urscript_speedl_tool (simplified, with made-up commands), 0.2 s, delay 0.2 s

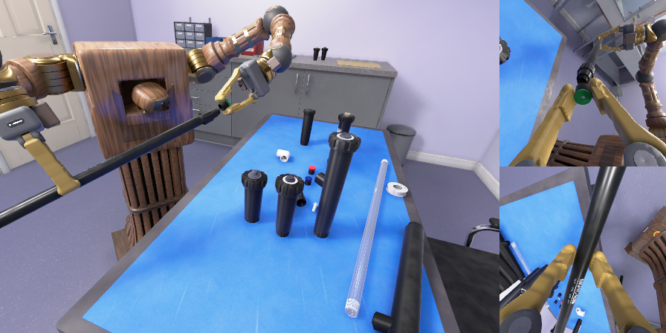R -294 239 339, 41 91 -10, -59 35 73, 20. L -49 164 574, -62 42 -67, -51 -86 -7, 18. Camera 418, 2 50 87, 100 -4 0

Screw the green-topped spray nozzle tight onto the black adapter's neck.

right: speedl(in_tool([0.000, 0.000, 0.000, 0.00, 0.00, 0.00]), a=5)
right: rq_move(254)
left: speedl(in_tool([-0.001, 0.001, 0.016, 0.02, 0.00, 0.00]), a=5)
left: rq_move(253)
